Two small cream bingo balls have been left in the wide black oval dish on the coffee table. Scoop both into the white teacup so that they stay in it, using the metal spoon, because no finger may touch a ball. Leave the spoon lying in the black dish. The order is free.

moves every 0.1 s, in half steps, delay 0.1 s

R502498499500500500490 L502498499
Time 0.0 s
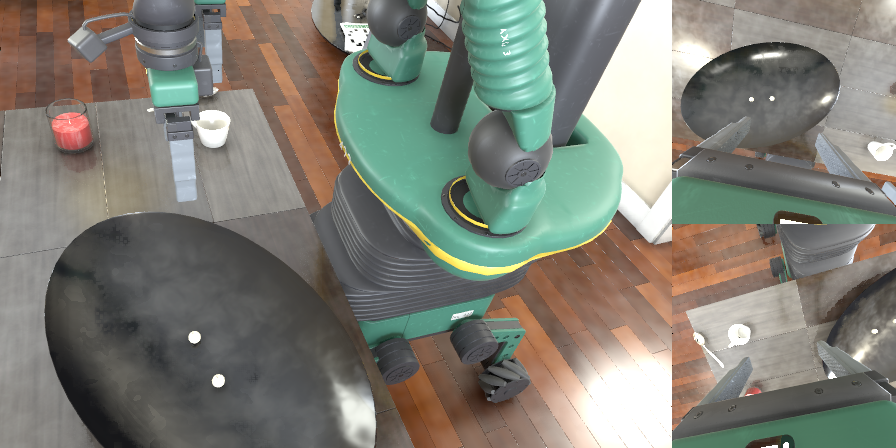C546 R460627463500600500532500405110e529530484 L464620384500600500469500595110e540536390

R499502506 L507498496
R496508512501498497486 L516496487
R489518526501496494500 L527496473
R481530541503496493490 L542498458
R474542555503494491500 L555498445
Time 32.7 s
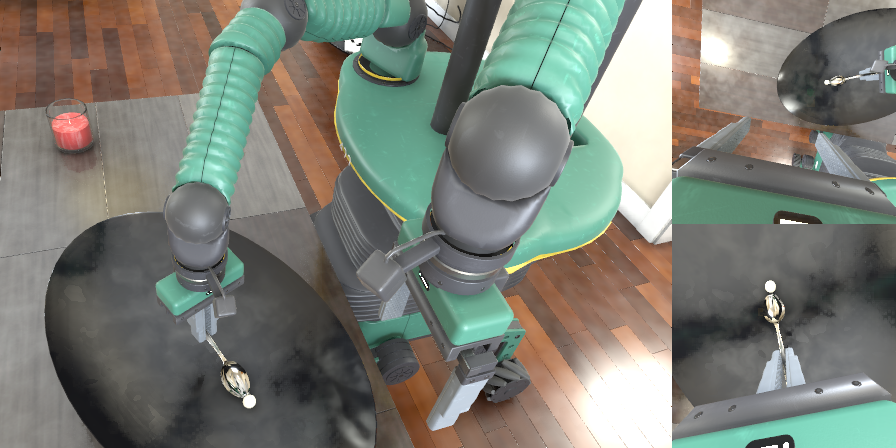C546 R471685364497600505429501430009e489588432 L534620317500600500469500595110e567530385

R512496485
R513498484
R511498488499500498500
R508502495494500494500
R501506502487500487500
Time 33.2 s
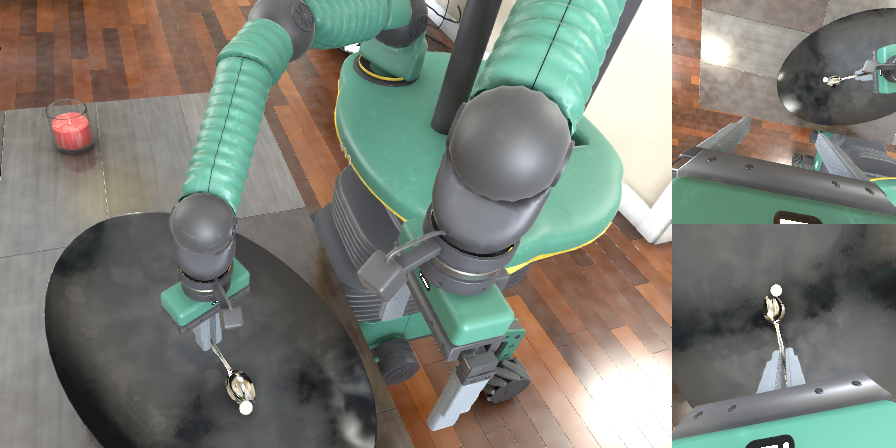C546 R474686360497600505429501430009e492591429 L534620317500600500469500595110e567530385

R495506508482500483500
R492504510480500480500
R492492510480500480500
R492474510484500482500
R495464508487500487500
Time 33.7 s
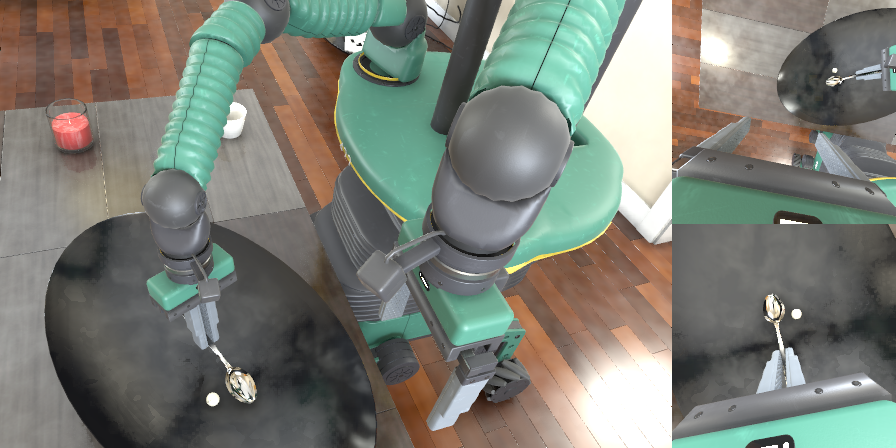C546 R472686362512599489429501430009e483590439 L534620317500600500469500595110e567530385

R496466505492500491500
R498476504
R499488503499500498500
hold
hold
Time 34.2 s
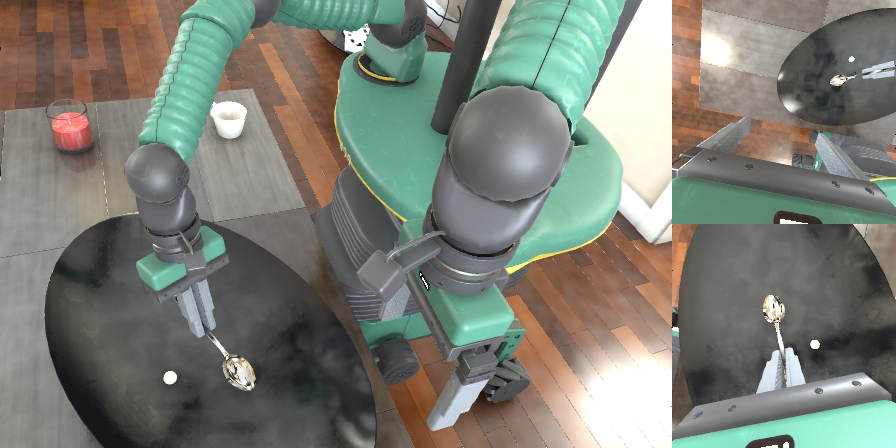C546 R472681363518597484429502429009e479587444 L534620317500600500469500595110e567530385

hold
hold
hold
hold
hold
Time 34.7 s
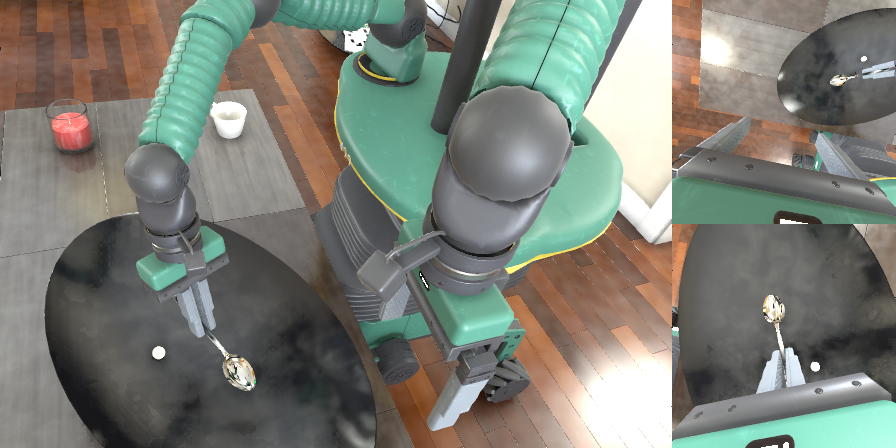C546 R472681363518597484429502430009e479587444 L534620317500600500469500595110e567530385

hold
hold
hold
hold
hold
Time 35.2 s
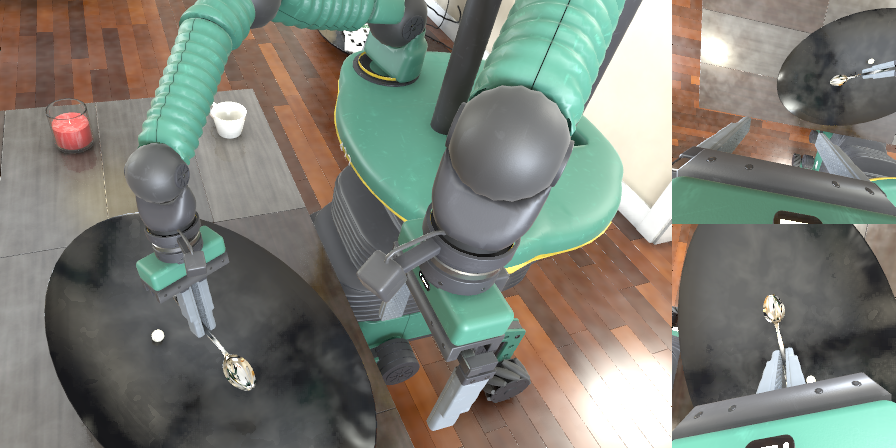C546 R472681363518597484429502430009e479587444 L534620317500600500469500595110e567530385

hold
hold
hold
hold
hold
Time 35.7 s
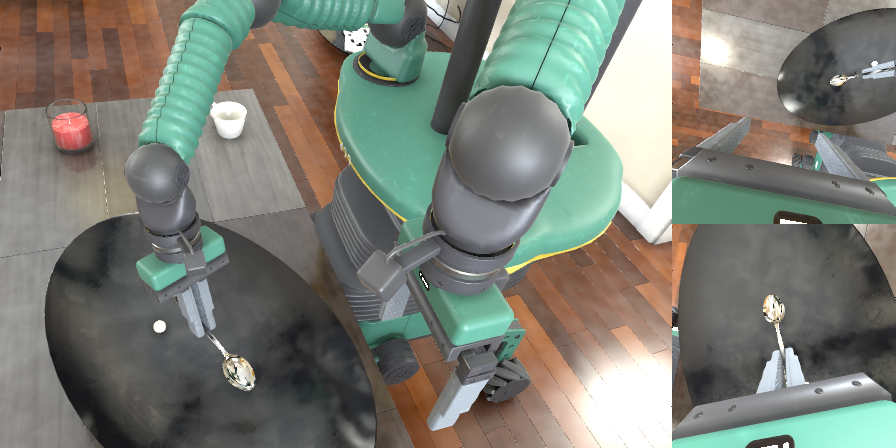C546 R472681363518597484429502430009e479587444 L534620317500600500469500595110e567530385

hold
hold
hold
R498494501499498498500
R494494499500492500500
R489494498500484500500
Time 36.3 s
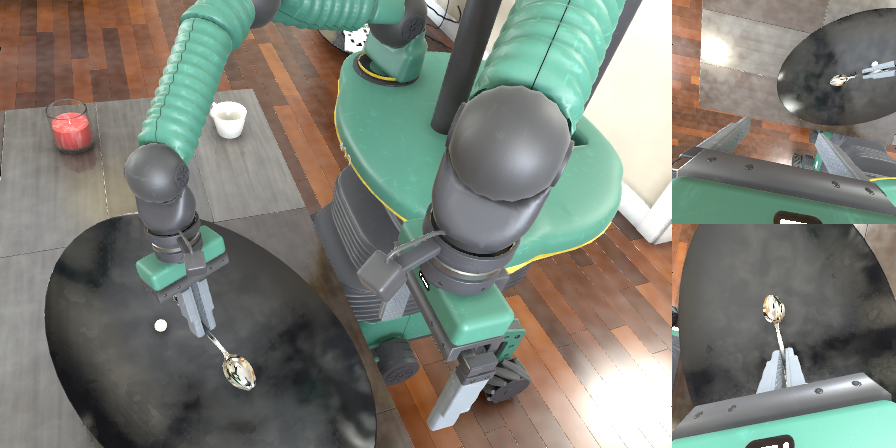C546 R472681363518597484430502429009e479587444 L534620317500600500469500595110e567530385

R485494495501478502500
R482492495501472502500
R483492496502466503500
R488490500501464504500
R494490506501464504500
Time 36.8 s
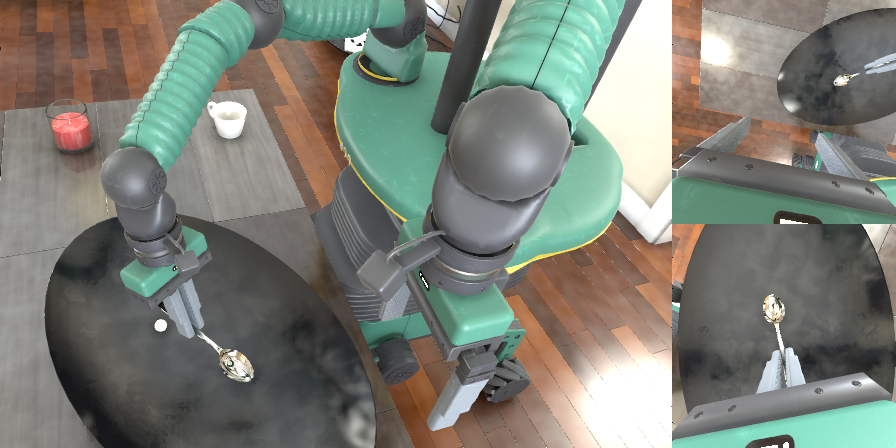C546 R467680361520597490447502415009e481593439 L534620317500600500469500595110e567530385

R500492512501464502500
R504492514501464502500
R508490512501464504500
R509488511501462504500
R509490511501462502500e506508494
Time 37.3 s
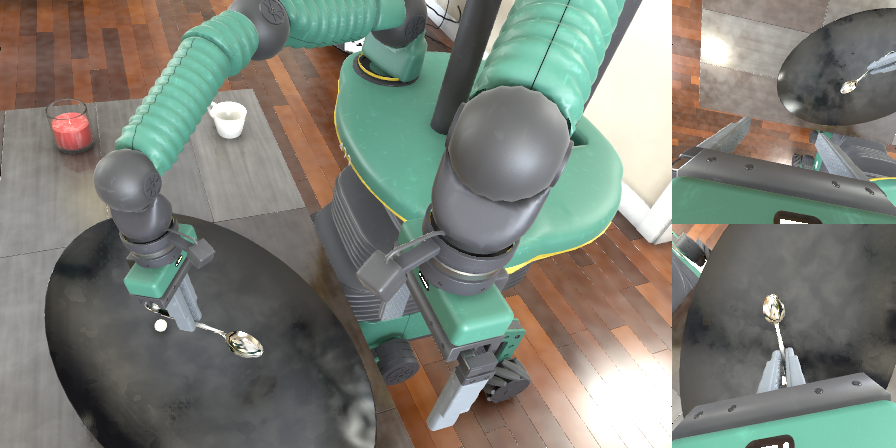C546 R467678364519598497478502402009e483595436 L534620317500600500469500595110e567530385

R509492511501464502500
R510492508499464503500
R509490503499464503500
R508490502499464503500
R510492501499464503500
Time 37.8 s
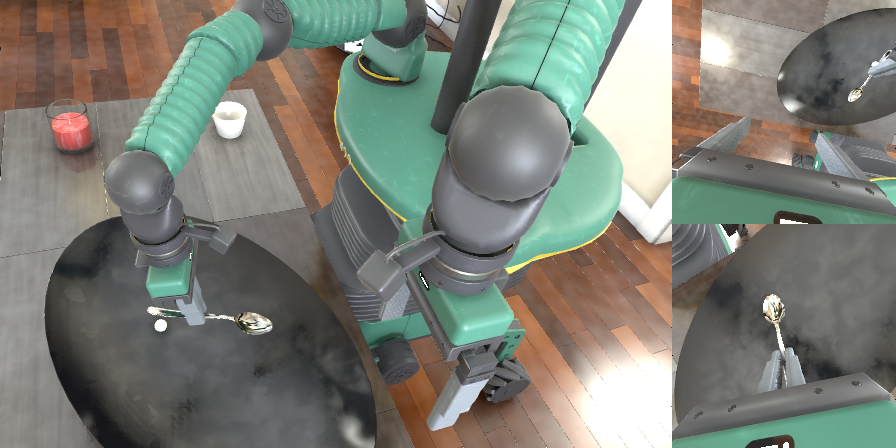C546 R469677365517598503510502400009e485594435 L534620317500600500469500595110e567530385

R512490500499462503500
R512490500499462503500
R511492498498464504500
R511492495498464504500
R512492492499464503500
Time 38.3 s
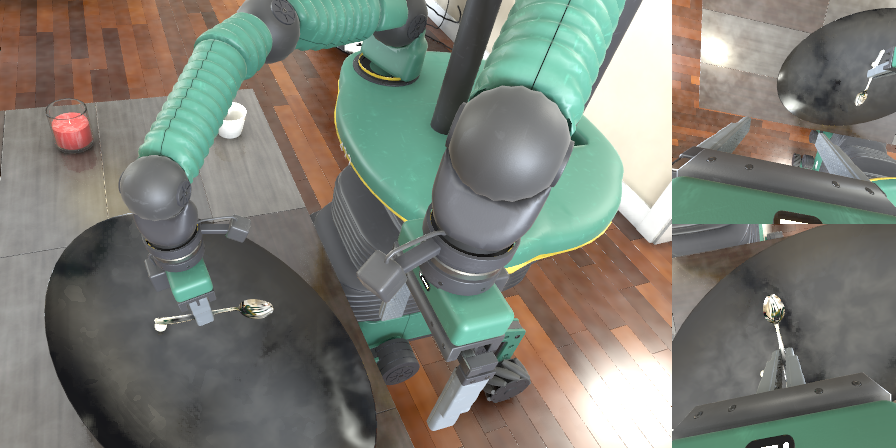C546 R472675365512599508546502411009e487593433 L534620317500600500469500595110e567530385

R512492492498464501500
R512494492497462502500
R511494491497462502500e506506494
R511494491497464502500
R512498490498464501500
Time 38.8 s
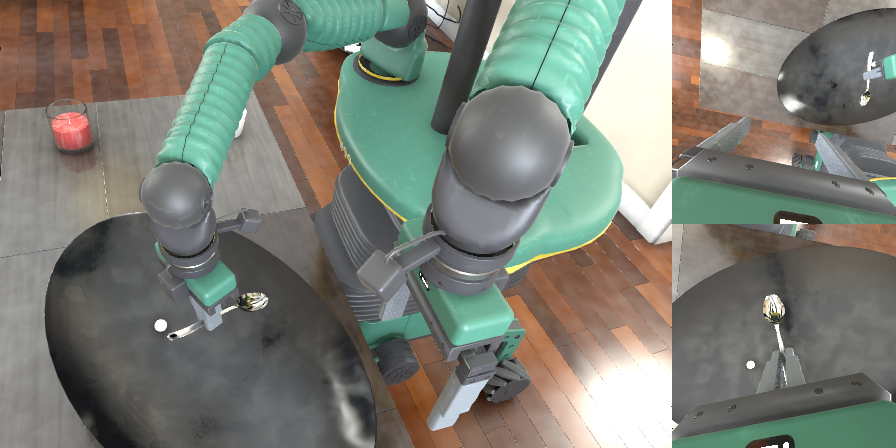C546 R475674362507599509573501432009e490593431 L534620317500600500469500595110e567530385

R512498490498464501500
R511500488497464502500
R511500488497462502500
R511500488497462502500e506508494
R513498487497464502500e501516497
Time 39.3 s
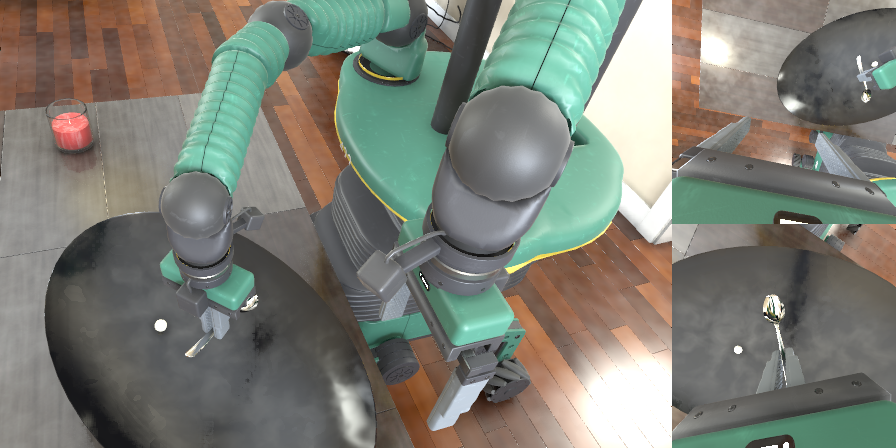C546 R478674358502600509592501461009e492594428 L534620317500600500469500595110e567530385

R511498488496464501500e498518494
R511500488497464499500e502520496
R511500488497464499500e503516498
R511500488496464501500e499516496
R511500488496462501500e499516498
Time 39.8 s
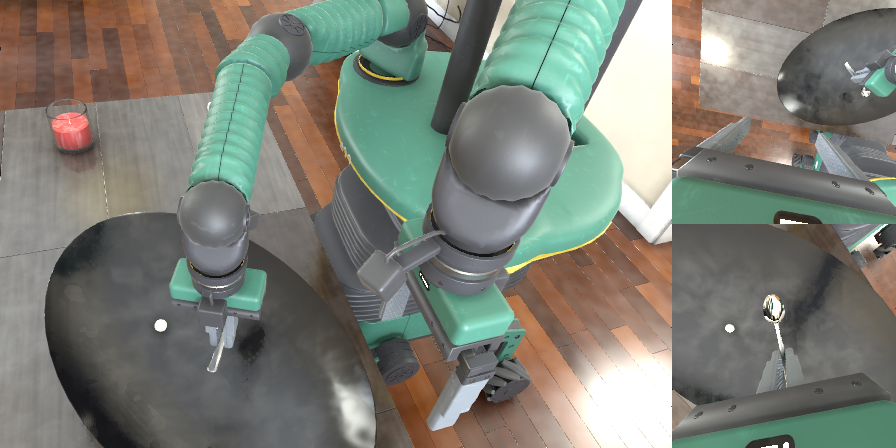C546 R480675355499600506600501494009e492598428 L534620317500600500469500595110e567530385

R510500489497464499500e503516498
R510500489497464499500e505512497
R508498490496464501500e501508497
R509500492497462499500e502514499
R506500494497464499500
